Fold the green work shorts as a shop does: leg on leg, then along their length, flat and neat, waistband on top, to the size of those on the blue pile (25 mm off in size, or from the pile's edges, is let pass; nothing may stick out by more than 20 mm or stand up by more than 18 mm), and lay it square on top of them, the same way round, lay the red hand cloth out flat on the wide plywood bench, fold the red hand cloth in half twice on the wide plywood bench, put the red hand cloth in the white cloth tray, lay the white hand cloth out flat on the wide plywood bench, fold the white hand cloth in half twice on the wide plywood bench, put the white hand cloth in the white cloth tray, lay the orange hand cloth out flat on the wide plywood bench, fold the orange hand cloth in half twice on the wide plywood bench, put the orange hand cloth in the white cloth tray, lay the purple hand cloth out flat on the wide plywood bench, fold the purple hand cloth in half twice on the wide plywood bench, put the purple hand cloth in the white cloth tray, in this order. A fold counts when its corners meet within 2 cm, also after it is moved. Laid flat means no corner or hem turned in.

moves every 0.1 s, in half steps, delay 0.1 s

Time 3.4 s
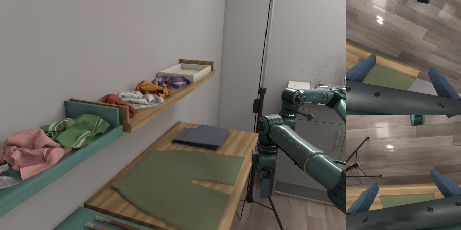C520 R622637532500600500477500403110e688594566 L574637449500600500478500402110e599594380

hold
R500500500500502500500 L500500500500498500500
R499500499500504500500 L500500500501492499500
R500502497500506500500 L500500500503484497500
R499502496500510500496 L500502500502476496496
R499502496500514500500 L500502500502470496500
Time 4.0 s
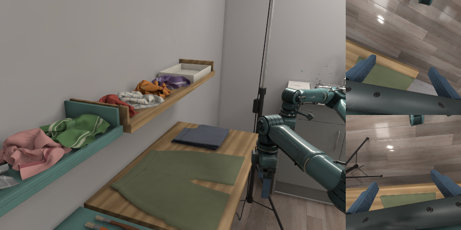C520 R622637532500600500474500403110e688594566 L574637449501600501484501401110e599594379

R497504494500514500500 L499502501503468494500
R497504491500514500500 L499500501503468494500
R497504491500514500496 L499502501503468494496
R497504491500514500500 L499502501504468496500
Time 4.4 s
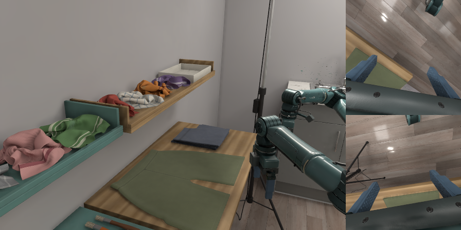C520 R622638530500600500464500407106e687593566 L574637449504600503508503400106e598594379

R496504490500514500500 L497502500504468496500
R498504489500514500500 L497502500503468494500
R498506489500514500497 L499504501503468494497
R498506489500516500500 L497504500503468494500
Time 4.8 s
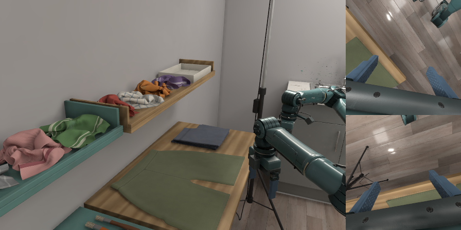C520 R621639528500600500454500411102e685592565 L573638449507600507533505406102e598595377

R496506487500516500500 L496504498503468494500
R496506487500514500500 L494504500503468494500e503494492
R496506487500514500496 L496504501503468494496
R496506487499514501500 L496502501504468496500
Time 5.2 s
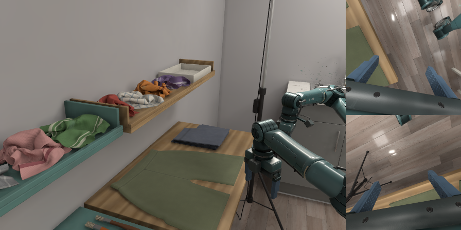C520 R621640525500600501444501417099e684591564 L572639449509599511555505417099e598595376

R496506484499514501500e496488493 L494504500504468496500
R496506484500514500500e492488491 L494504500503468494500
R496506484500514500497e487498495 L494504500503468494497
R496506484500514500500e487500498 L493504501503468494500
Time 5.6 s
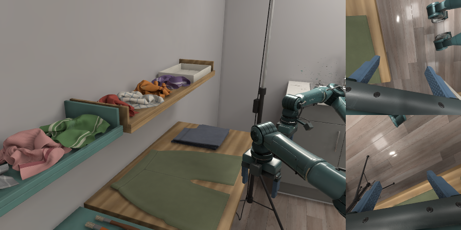C520 R620642522500600500435500424095e682589563 L571639449509598516574504433095e599595374

R496506484500514500500 L494504500503468494500
R496506484500514500500 L494506500504468496500
R495508483500514500496 L493506498504468496496
R496508481500514500500 L492506500503468494500
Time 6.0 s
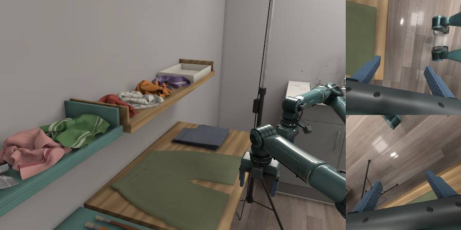C520 R619643519500600501427500431092e679588562 L570641450508597521589503454092e599595371

R498508483499516499497 L493504501503468494497
R496508481499516501500 L493504501506468497500
R496508481499514501497 L490504501511470503497
R498508480500514500500 L489504500515472505500
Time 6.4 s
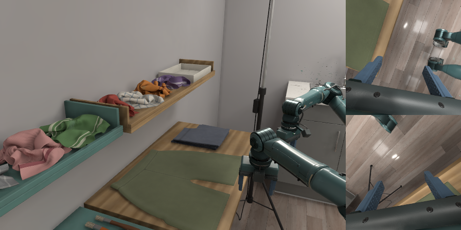C520 R618645515500600500420500441085e677587561 L568642450505596526597501478085e599595369

R498508477500516500500 L487504501517474506497
R499508476500516500500 L487506501517474506500
R501508475500516500494 L487506501517472506500
R502510473500514500500e488484484 L486506500518472508500e511498471
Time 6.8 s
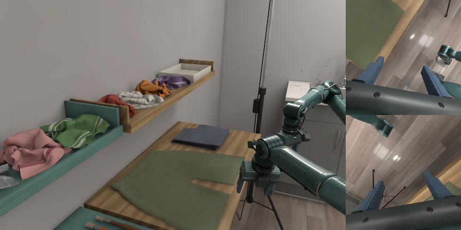C520 R618647510500600500413500450082e674585559 L565643450494593538600506499079e601596362

R502510473500514500500 L486506500518474508494
R502510470500516500500 L484506501515474508500
R504512469500516500494 L482508498515472508500
R505512468500516500500 L482506498517472506500
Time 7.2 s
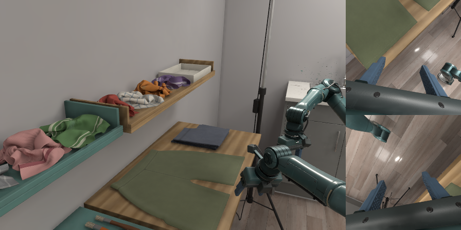C520 R618649504500600500408500461076e671582555 L562644450480586546597511521073e603596356

R505512465499514501500 L482506495517472506495
R505512465499514499500 L480508497517472506500
R507512463499516499495 L480508497517472506497
R507512463500516500500 L482508495515472508500
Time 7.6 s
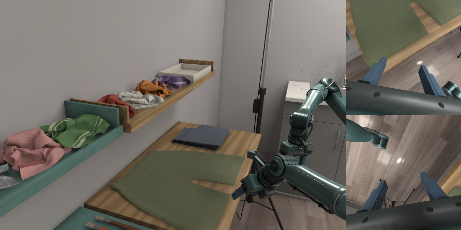C520 R619652496500600500404500472070e666579551 L558646449465579551589512543068e605597352

R508514462500514500497e481482474 L482508495515472508497
R508514462499514501500e483480470 L480510497517472506500
R508514459500516500497 L480510494518472508497
R508514459500516500500 L480510494518472508500
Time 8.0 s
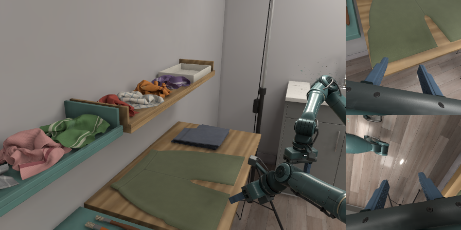C520 R621655488500600500401500484062e662575545 L554648448450570551577510563062e605597350

R510514458500516500497 L479510492517472506497e494516500
R508514459500514500500 L480508494517474506500e493518504
R508514459499514499500 L480508494517474506500
R507510466497512500500 L483508494513478505500
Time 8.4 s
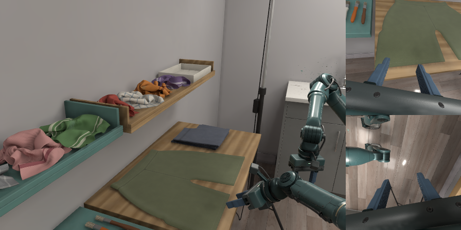C520 R623658479500600501400500496056e656572538 L549650447436560548562504578056e604601350

R504506477499508501500 L489504497508486503500
R503504489 L494500500506492503500
R502502496500502500500
R500500500
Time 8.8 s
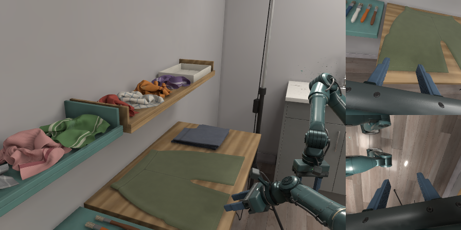C520 R624659473500600500400500502056e654571533 L547651446429554544552500585056e602605350

hold
hold
B502501499
B508505495
B516511489
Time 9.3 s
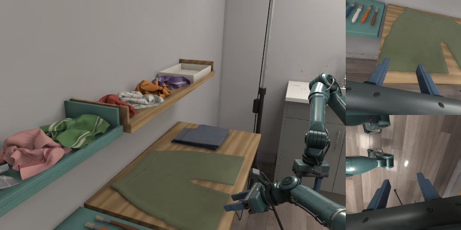C520 R624659473500600500400500503056e653571533 L546651446428554544552500585056e602605351

B524516484
B531520480
B537524476
B542527473
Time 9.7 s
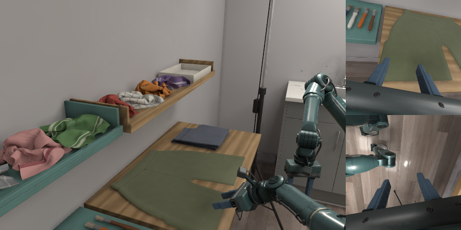C520 R614659472500600500400500507056e647571531 L536651449431554547556500583056e587605351

B547530470
B550532467
B552533465
B553533465
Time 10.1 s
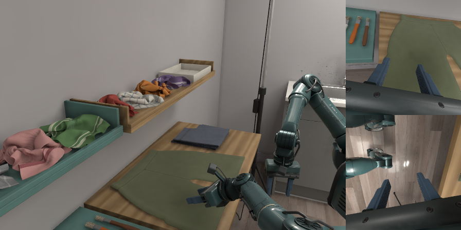C520 R595659472500600500401500517056e633571527 L515651456435554553564500577056e557605354

L500500500 B554534465
B553533466
B550531468
B546529470
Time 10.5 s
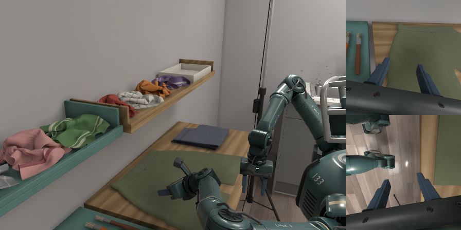C520 R572659474500600500404500527056e616571525 L491651467441554560572500570056e522605361

R500500500 B542527472
B537524476
B530519481
B522515485
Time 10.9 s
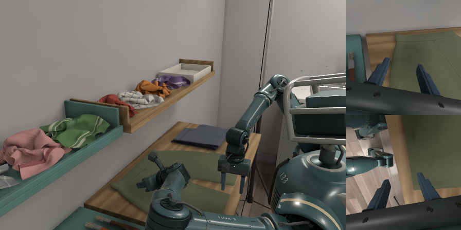C520 R555660478500600500406500535056e602571525 L473651477447554565577500563056e494605369

B515510489
B507505495
hold
hold
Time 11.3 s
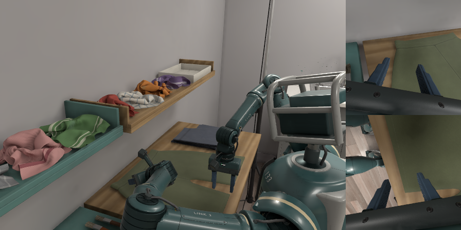C520 R548660479500600500408500539056e597571525 L466651482449554567579500561056e484605373

hold
hold
hold
R499500499 L499500501
R492500488 L493502510
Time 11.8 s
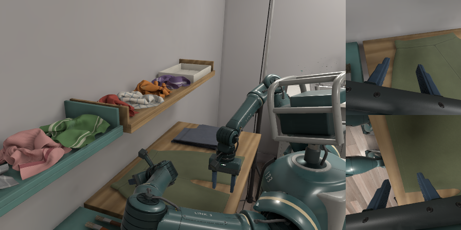C520 R548659479500600500408500538056e598571525 L466651482449554567579500561056e484605373

R484502474500500500497 L485506522500500500497
R473504454 L472512540499500499500
R462504437 L460516554
R457506431 L456518558499498499500e500508558
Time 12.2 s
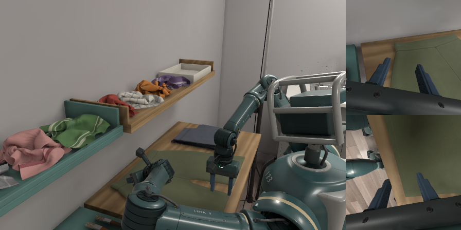C520 R545660474500600500408500539053e591571520 L463652487449555566579500561053e484606377

R458510432 L457520557e502508561
R462514437 L460520554e505508558
R465514442499502501497 L463522548499498499497
R471516448e460508455 L466524543
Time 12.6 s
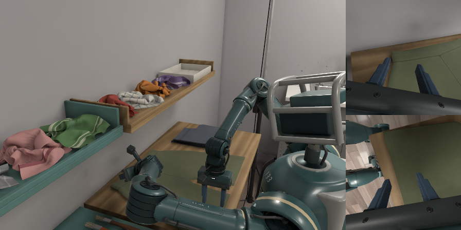C520 R535662459500600501408500539053e578572509 L453657499449556565579500562053e484608391

R476516454e466508458 L470524539
R480518461e470510465 L473526533499500501500
R483518467e475512471 L476526530497498500500
R487522471 L478526526
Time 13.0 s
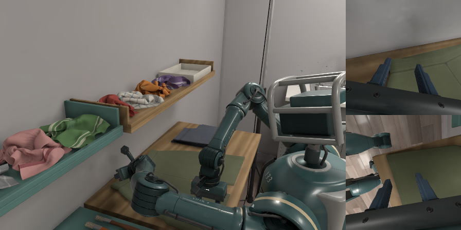C520 R530666449500600500408500539050e570574500 L446662508449557564578500562050e486612401

R490528474 L481528521
R492530480 L484530518
R493530484 L487528515
R495522491 L493522510
